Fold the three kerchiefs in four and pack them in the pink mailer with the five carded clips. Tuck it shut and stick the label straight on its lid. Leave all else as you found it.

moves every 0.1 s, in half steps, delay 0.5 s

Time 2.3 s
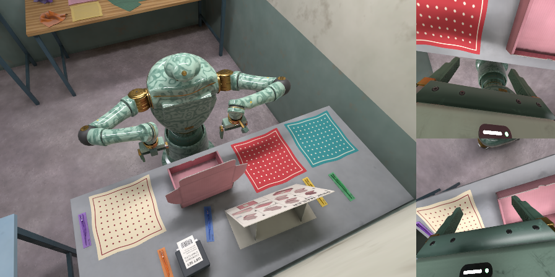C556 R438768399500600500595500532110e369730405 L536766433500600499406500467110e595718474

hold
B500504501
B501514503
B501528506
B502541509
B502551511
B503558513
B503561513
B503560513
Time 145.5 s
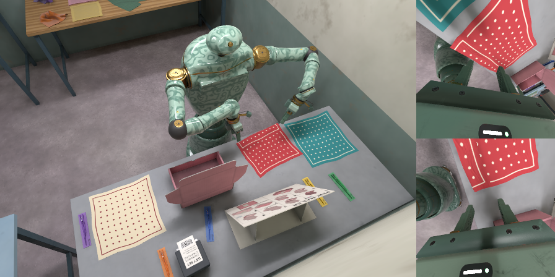C556 R542782438519597485539479411054e471722410 L611778465464590476455461420053e651729547

R505494493 L507498487494534485500
R503494494504500503500 L507498487494534485500
R503496494504500503500 L508496489496532484503
R503496494505500504500 L506496490496532484500
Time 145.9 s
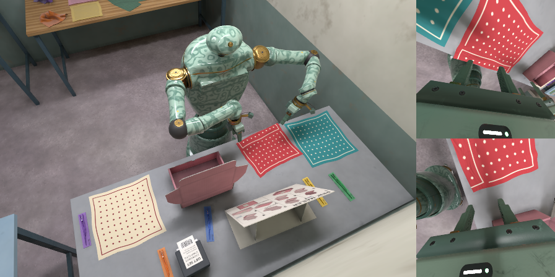C556 R543780437517598488539482410057e471721410 L613777462469593481433464435056e652730540

R503496494505500504503 L506498490494534485503
R503496494502500504500 L507500492495534487500
R503496494502500504500 L505500493495534487500
R503496494502500504500 L503498494496534488500
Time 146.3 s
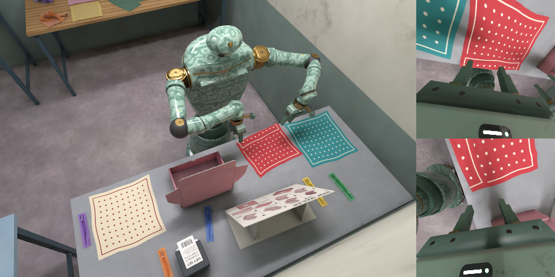C556 R544779435514598490540485410057e472721410 L614776460474595485418470452056e652731536

R503496494504500503500 L502498495497534490500
R503496492 L500500496498536492500
R503496492502500504500 L500500496501536493500
R504496491 L499500494501536493500
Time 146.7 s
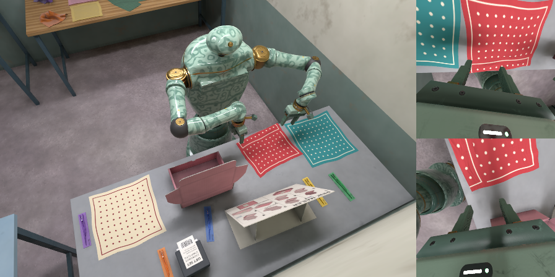C556 R545779434511599492540488409060e473720410 L616776458482598488405479477060e651732530

R504496491502500504500 L499500494499536494500
R503496492502500504500 L497500495499536494500
R503496492 L497500495500538496500
R503496492502500504500 L497500495500536496500
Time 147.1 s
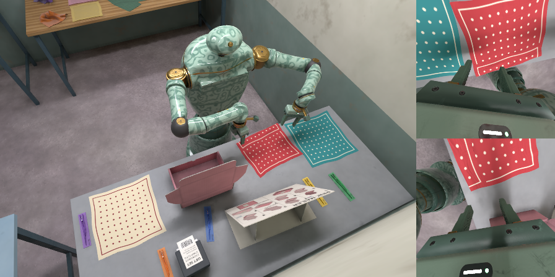C556 R545778432510599494541491409060e473719410 L616776457485598490401485500060e651733528

R504498491 L497500495499536494500
R504498491502500504500 L495500496499536494500
R502498490 L495500496501536493500
R502496490502500504500 L495500494501536493500
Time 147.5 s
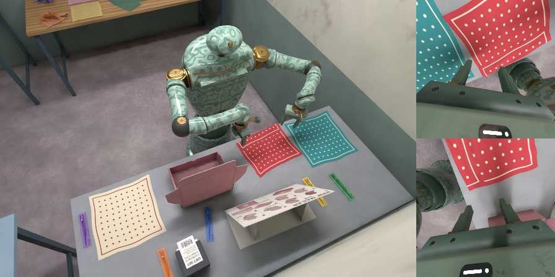C556 R546777430507600496541493409060e475718410 L616776455488599494405490529060e650734523

R503496489 L495498494499536494500
R503498489502502504500 L495498494499536494500
R504498491 L493500495499536494500
R503498489502500504500 L493500495499536494500
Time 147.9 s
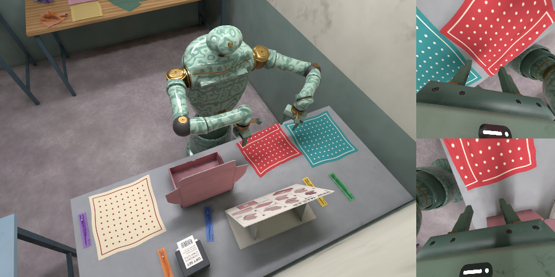C556 R547777429505600497541495409060e476718411 L615776454490599497414493550060e650735520

R503498489 L493500495499538494500
R503498489501500502500 L494500497499538494500
R503500492501500502500 L495500496500534496500
R502500495 L496500497501520497500
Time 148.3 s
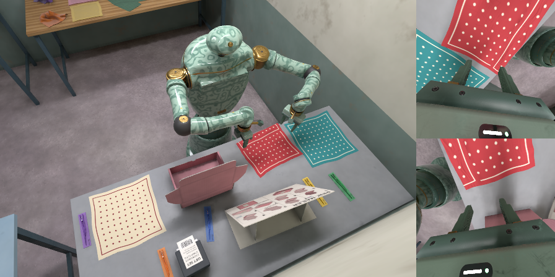C556 R548776426502600498540498408060e477717411 L614776453495600499432497573060e649736516

R501500497501500502500
hold
L500498500500500500500
R503504501500500500495 L502504504500500500497
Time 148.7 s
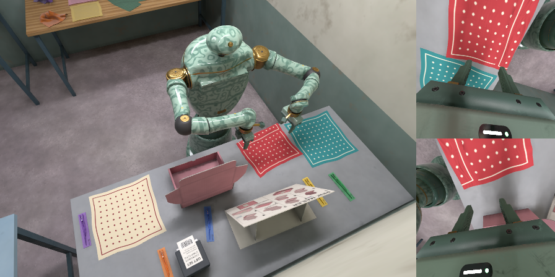C556 R548776424501600499540499409060e478716411 L613776452499600499451500587060e648736514

R519528506500496500500 L511528517500496500500
R537554510500492500494 L523554531500492500497
R545566513500490500500 L527566535500490500500
R540564513499490498494 L524564533500490500496
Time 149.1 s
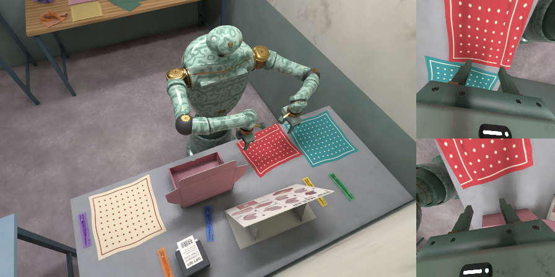C556 R548776423499600500540500408060e479716411 L613776451500600500460500591060e647737512

R530558509499490498500 L517556525500490500500
R521550505499490498500 L512550519500490500500
R513544503 L507546510e494526519
R503542501500496500500 L502542504
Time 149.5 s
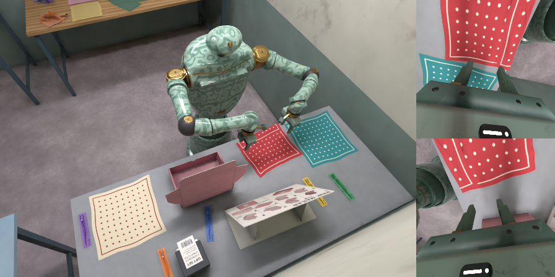C556 R553783424499600500544501410049e485721413 L616783455500600500456500590054e648741520

R500536500 L498536501498498501500
R500532500 L498532501
R501528502 L500528500
R499524503 L500524500
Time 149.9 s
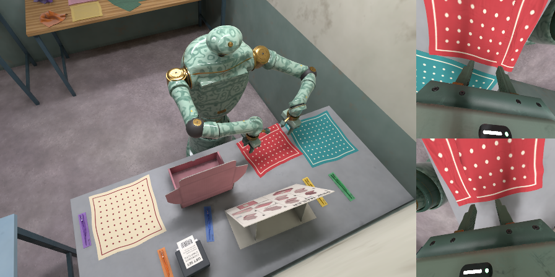C556 R559794426500600500549500413043e490726414 L619794460500600500451500587050e648744525

R500514500 L500514500
hold
hold
hold
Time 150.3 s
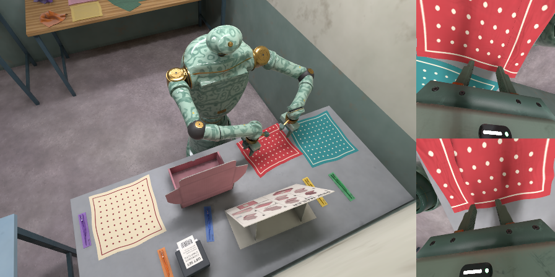C556 R560802426499600500551500414043e491731415 L619802460500600500449500586050e647749527

R499502498502500499497 L498502501500500500497
R502504495502500499495 L497506504500500500494
R503508496 L496508505
R502508499 L497508504
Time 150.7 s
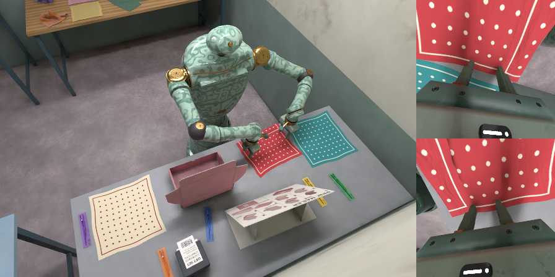C556 R560805426499600500551500414043e491733416 L619805460500600500450500586050e646751527

R500512500 L499510503
R499512498 L500512500
R500508500 L500508500
hold
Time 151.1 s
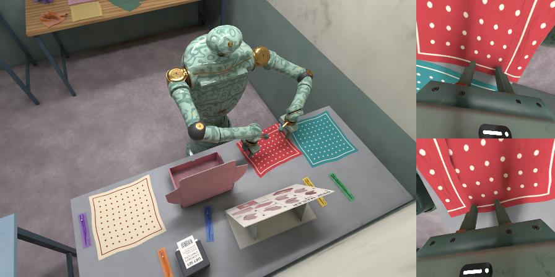C556 R560806425500600501551501414038e491734416 L619807461500600500450500586044e646751528

hold
hold
R500502500500500500492 L500502500499500498490
hold
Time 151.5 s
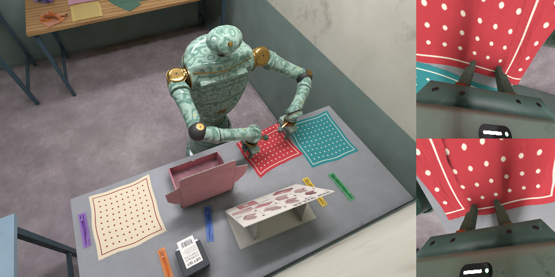C556 R560809425500600501551501414038e492735416 L619808461500600500450500586044e646752528

hold
hold
R500502500500500500492 L500502500500500500490
hold
hold
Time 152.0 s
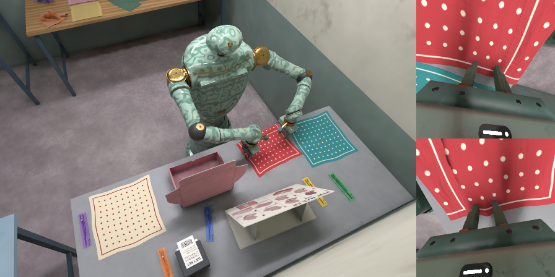C556 R560809425500600500551500414030e492735416 L619808461501600500450501586034e646752528

hold
hold
hold
hold
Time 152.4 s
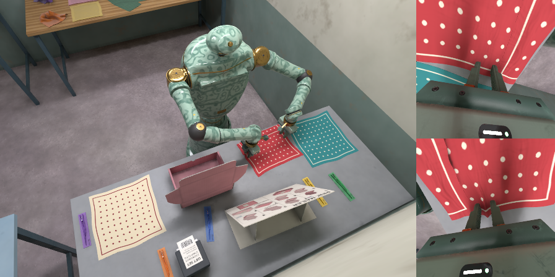C556 R560809425500600500551500414022e492735416 L619808461501600500450501586024e646752528

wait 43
R500502500500500500492 L500502500500500500490
hold
hold
hold
hold
hold
hold
hold
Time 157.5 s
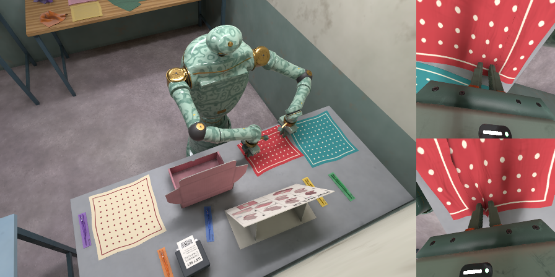C556 R560809425500600500551500414014e492735416 L619808461500600500450500586014e646752528

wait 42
R500502500500500500493 L500502500500500500493
R500502500500500500493 L500502500500500500493
R500502500500500500494 L500502500500500500495
hold
R500502500500500500495
hold
hold
hold
hold
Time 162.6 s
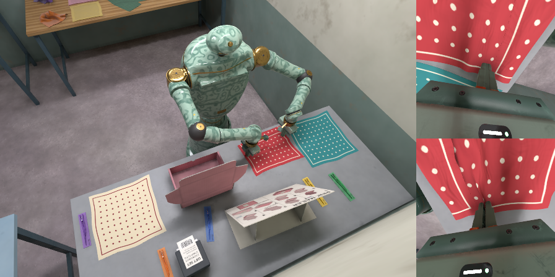C556 R560809425500600500551500414003e492735416 L619808461500600500450500586000e646752528

hold
L501490502
L502480499500500500517
L502482490500504500500
L502492483500506500535
L505500475500508500500
L506502472498508501503
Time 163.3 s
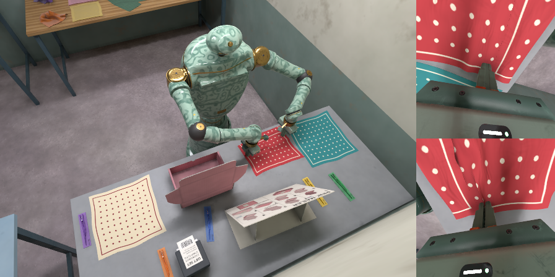C556 R560809425500600500551500414002e492735416 L619808461500600500450500586000e646752528

L504506482
L502510495
L499514498
L499516498
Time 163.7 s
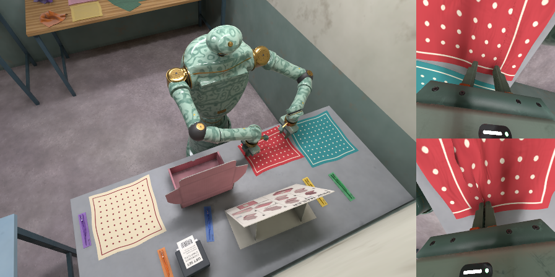C556 R560809425500600500551500414002e492735416 L620806458500600500453500588035e646751525

L500512500
hold
hold
L501504502502500499492
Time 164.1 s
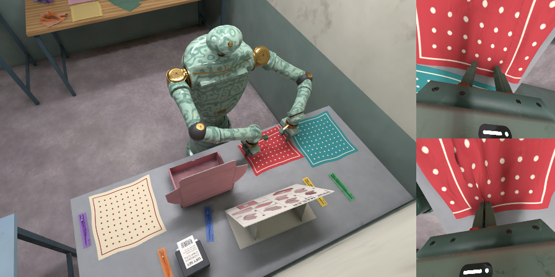C556 R560809425500600500551500414002e492735416 L620807455500600500455500589038e645753523

hold
hold
hold
L501504502500500500492
hold
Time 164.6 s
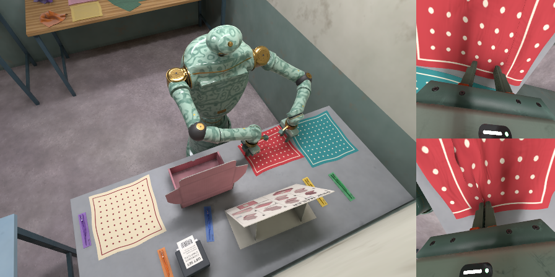C556 R560809425500600500551500414002e492735416 L620808455500600499455501589037e645753523

hold
hold
L501504502500500500492
hold
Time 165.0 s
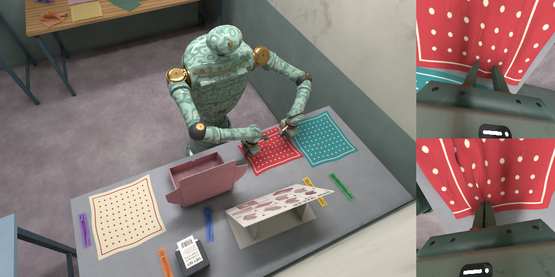C556 R560809425500600500551500414002e492735416 L620808455501600500455501589022e645753523

hold
hold
L500504500500500500493
L500504500500500500493
L501504502500500500495
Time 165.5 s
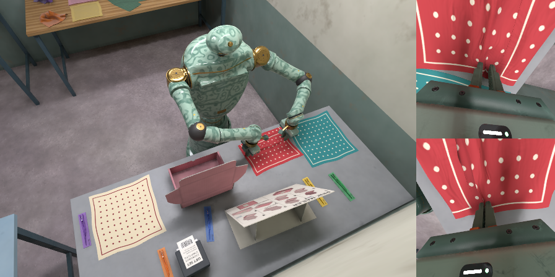C556 R560809425500600500551500414002e492735416 L620808455501600499455501589014e645753523

hold
hold
hold
hold
hold
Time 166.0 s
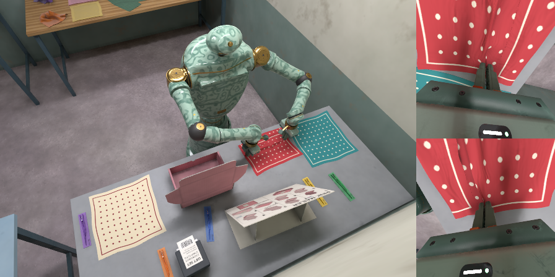C556 R560809425500600500551500414002e492735416 L620808455501600499455501589002e645753523

R500492500500502500500 L501494502
R500480500500504500500 L501482502
R500472500500504500500 L500472500
R498470501500504500500 L498470501
R498468501500504500500 L498470501
R500466500500504500500 L500468500
R500464500e498486496 L500464500500498500500
R500462500501502502500 L500460500
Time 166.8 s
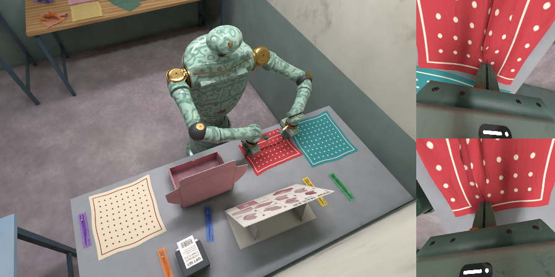C556 R560807425500600500550500413002e492734416 L620807455501600499455501589002e645752523

R501458497 L500456500
R501454497500500500500 L502452499503498501500
R500450496500498500500 L499450498
R501448493 L501450497500498500500
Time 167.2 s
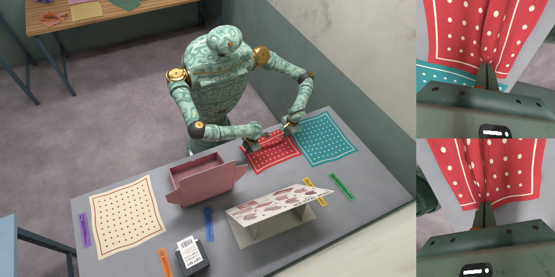C556 R560799425500600500547500412002e491730415 L620800455501600499455501589002e647748523

R503450492 L501450497
R503452492500498500500 L501452497
R503456492 L500456496500498500500
R505460488498498501500 L502460495
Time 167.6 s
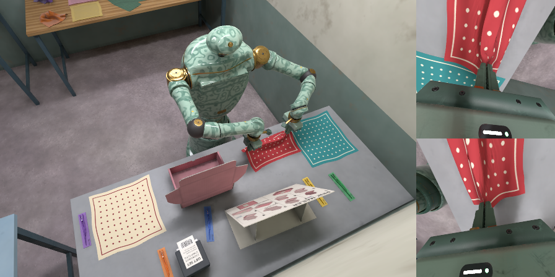C556 R560792425500600500546500411002e491726414 L620791455500600499454501589002e648745522

R506464486497494499500 L501464493499494498500
R510466479494490497500 L502466490495490496500
R510468472493488495500 L500466487494488497500
R514468466493488495500 L499466485494488497500
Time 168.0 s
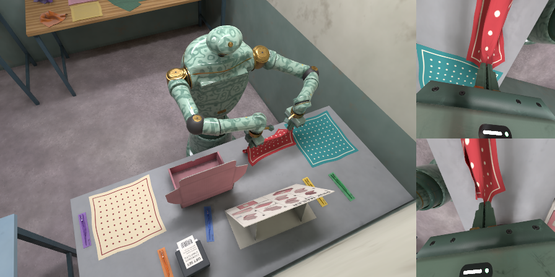C556 R561781423500600500547501412002e490719414 L620781455500600499453501588002e649739520

R516470460493488495500 L498470483494488497500
R518472457494488497500 L498474483493488495500
R520476456494488497500 L500476482493488495500
R519478454493488495500 L500478482493488495500
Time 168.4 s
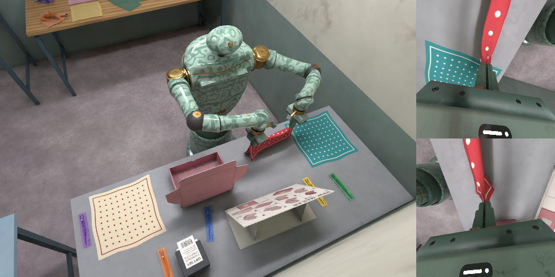C556 R562773420501600498551498414002e491714415 L621773453502600498449503586002e649734518

R517486455493488495500 L500486482494488497500
R518492457493488495500 L500490482495488494500
R522496459492488493500 L503496485494488492500e496504488
R524498463493486490500 L504498487492486493500
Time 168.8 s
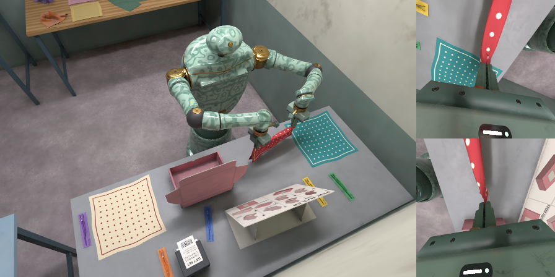C556 R566766411505600494559492420002e492709416 L620766449506600493441509580002e649730515

R526498464493486490500 L503500487492486493500
R527500466493484490500 L503500487493484490500
R529500465491484491500 L505500488493484490500
R532500466491486491500 L505498488492486493500
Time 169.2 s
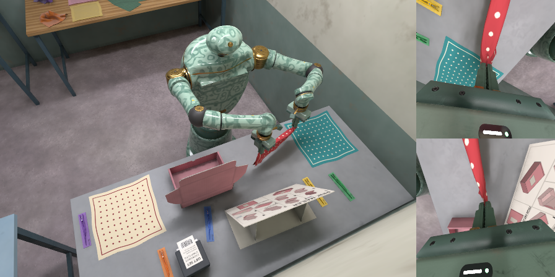C556 R570763401509599489565486426002e494708417 L620763445510599489435515574002e648729512

R534498466493486490500 L505498488492486493500
R537500467493484490500 L505500488493484490500
R537500467493484490500 L505500488493484490500
R535500471491486491500 L503500489494486492500
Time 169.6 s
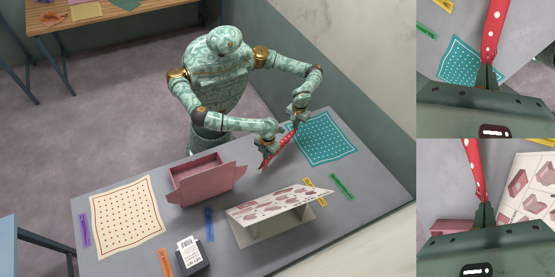C556 R575763394517598486572478434002e497710418 L621763443518597485428523566002e648729510

R522500482 L502500495495492496500
hold
R502498499
hold
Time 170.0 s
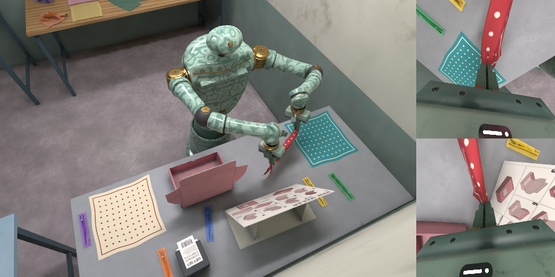C556 R581763387523596483576471442002e501712420 L622763440524595482424530558002e647728508

hold
hold
hold
hold
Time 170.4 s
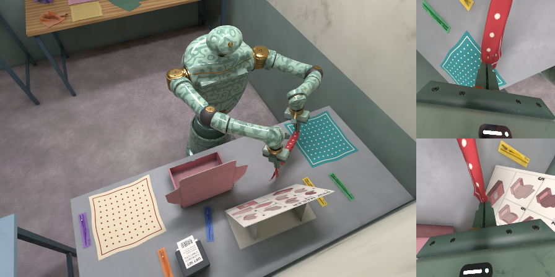C556 R586764383528594481579466448002e505714422 L623763439529594481422535552002e647728507

hold
hold
hold
hold
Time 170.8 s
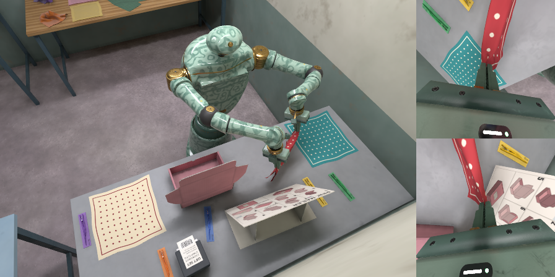C556 R586763383528594481579466448002e505714422 L623763439529594481422534552002e647728507

hold
hold
hold
hold
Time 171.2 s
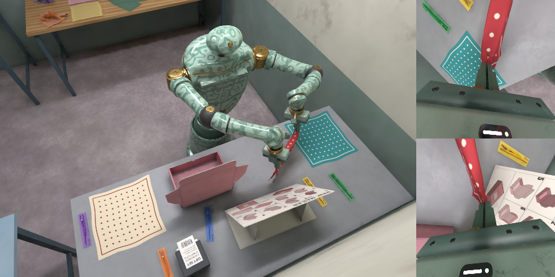C556 R586763383528594481579466448002e505714422 L623763439529594481422534552002e647728507

hold
hold
hold
hold
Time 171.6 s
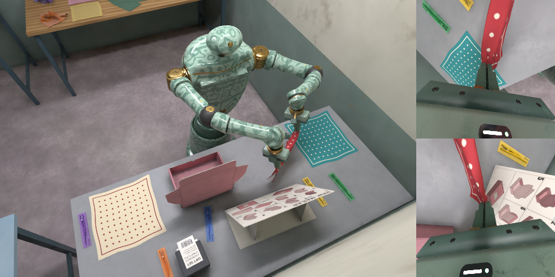C556 R586763383528594481579466448002e505714422 L623763439529594481422534552002e647728507

hold
hold
hold
hold
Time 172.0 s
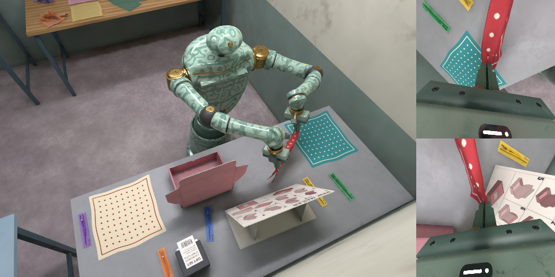C556 R586763383528594481579466448002e505714422 L623763439529594481422534552002e647728507

R498502501 L501502502
R495512503 L497512504
R490524503 L493524508
R487528505 L488530511
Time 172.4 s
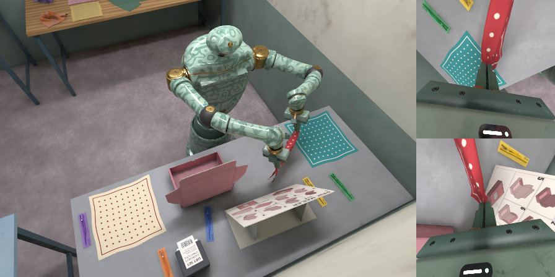C556 R586763383528594481579466448002e505714422 L623763439529594481422534552002e647728507

R484526508 L486526512
R480522513503498501500 L482522514501500502500
R478520514 L481520515
R479520515 L478520514501498502500
